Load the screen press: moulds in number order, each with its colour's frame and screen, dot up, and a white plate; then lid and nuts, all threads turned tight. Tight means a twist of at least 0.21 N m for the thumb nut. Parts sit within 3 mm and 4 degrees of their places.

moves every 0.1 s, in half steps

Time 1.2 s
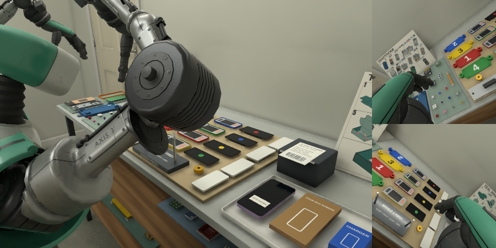C522 R468534415500600500573500569096t515488623i521606624m504606625r487607622l472604602e491523333 L389533500500600501427501432096t515512623i521394624m504394625r487393622l472396602e308538465

hold
R499492499e507502510 L499492499
R496476496501500499500e514502526 L496476496501500499500e494478497
R494458494e514492531 L494456494e490458493
R497448494e508482531 L494446494501500499500e492442489
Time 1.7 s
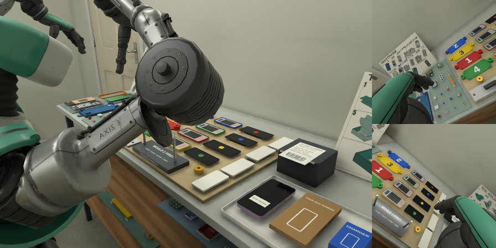C522 R467527415501600501573499569096t515488623i521606624m504606625r487607622l472604602e493523337 L388526500501600502427502432096t515512623i521394624m504394625r487393622l472396602e307533464

R499446496e504478530 L497444497e492436486
R500454500e501480524 L500454500e493442490
R503462503e500478517 L503462503e492446491
R504464504e497472506 L503464503e492446491
R503468503e494470500 L503468503499500501500e493448493
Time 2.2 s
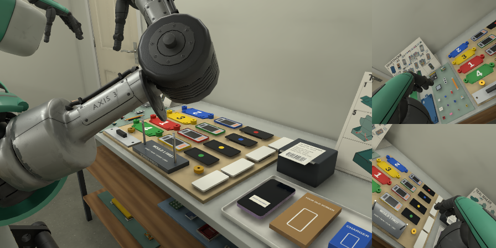C522 R468515415501600501573499569096t515488623i521606624m504606625r487607622l472604602e493516342 L388514500501600502427502432096t515512623i521394624m504394625r487393622l472396602e305517461

R503480503499500501500e497476497 L503480503e493458499
R504496504e500490500 L504496504
Re501500499
hold
hold
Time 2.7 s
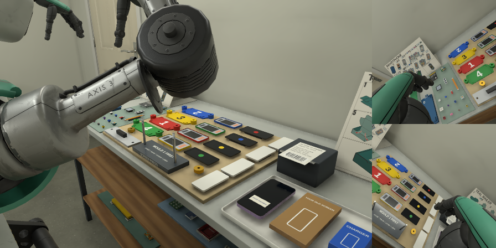C522 R468514416500600500573500569096t515488623i521606624m504606625r487607622l472604602e493514341 L389513501500600501427501432096t515512623i521394624m504394625r487393622l472396602e304512461

R499496499
B501500500
B505501499
B512503498
B519505496
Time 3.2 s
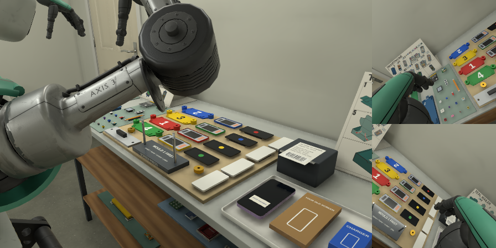C522 R470514417500600501573499569096t515488623i521606624m504606625r487607622l472604602e495513343 L390512502500600501426501432096t515512623i521394624m504394625r487393622l472396602e306512463

B526507495
B531508494
B535508493
B538509492
B539509492
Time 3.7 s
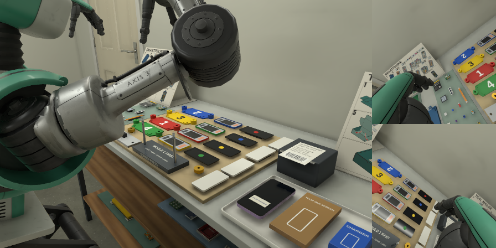C522 R482514431500600500575500567096t515488623i521606624m504606625r487607622l472604602e504513355 L405512518500600501425501434096t515512623i521394624m504394625r487393622l472396602e318512479

B537509493
B534508493
B531508494
B526506495
B519505496
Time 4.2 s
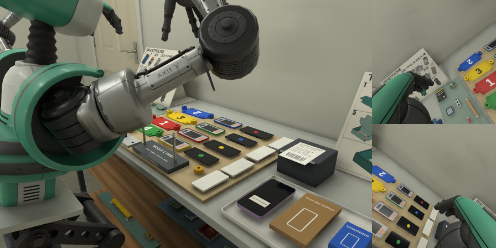C522 R493514443500600500576500565096t515488623i521606624m504606625r487607622l472604602e514513367 L418513532500600501423501436096t515512623i521394624m504394625r487393622l472396602e331512496

R498498496 B511503498
B505501499
hold
hold
hold
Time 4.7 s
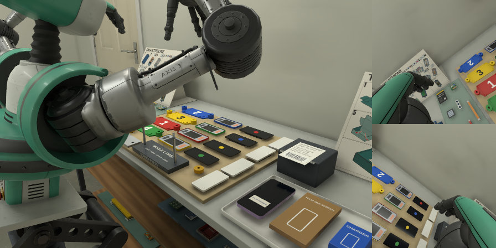C522 R494514443500600500576500565096t515488623i521606624m504606625r487607622l472604602e515513369 L419512533500600501423501436096t515512623i521394624m504394625r487393622l472396602e333512498

hold
hold
hold
hold
E500503
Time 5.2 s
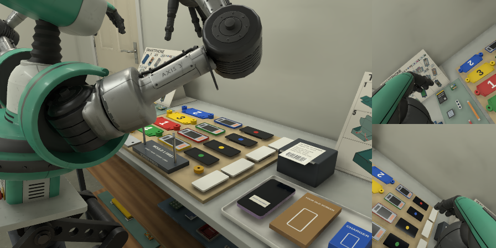C522 R494514444500600500576500565096t515488623i521606624m504606625r487607622l472604602e515513369 L419513533500600501423501436096t515512623i521394624m504394625r487393622l472396602e333512498

E498521
E496551
E493580
E492594
E493586
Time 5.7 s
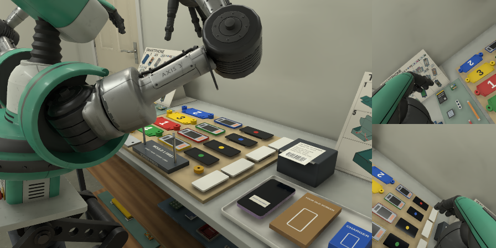C522 R494514444500600500576500565096t515488623i521606624m504606625r487607622l472604602e515513369 L419513533500600501423501436096t515512623i521394624m504394625r487393622l472396602e333512498

E496559
hold
hold
hold
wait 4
Lr500501500
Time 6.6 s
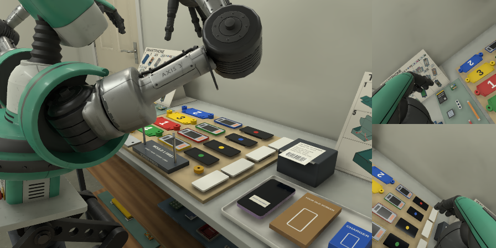C522 R494514444500600500576500565096t515488623i521606624m504606625r487607622l472604602e515513369 L419513533500600501423501436096t515512623i521394624m504394625r487393622l472396602e333512498

Li501500500m501500500r500518501l500505503
Li502500500r500547490l503533506
Li502500500m502500500r502562461l507560489
Lr503542450l507556459
Lr501516459l502527455
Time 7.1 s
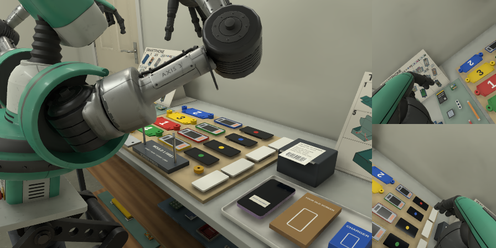C522 R494514444500600500576500565096t515488623i521606624m504606625r487607622l472604602e515513369 L419513533500600501423501436096t515512623i523394624m506394625r490459578l479462578e333512498

Lr501502482
Ll501499493
Lr500500498l501500498
Rr500499500 Lr500500498l501500497
Ri501500500m501500500r500482501l500495503 Ll500500498
Ri502500500r501452490l503467506 Ll500500498
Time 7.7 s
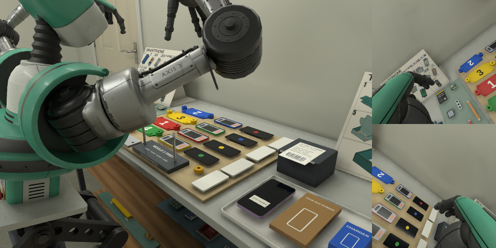C522 R494514444500600500576500565096t515488623i521606624m504606625r487601622l472603603e515513369 L419513533500600501423501436096t515512623i523394624m506394625r490460566l479461561e333512498

Ri502500500m502500500r502438461l507440489
Rr502458450l507444459
Rr501485463l502473455
Rr501499482l501496474
Rl500501493
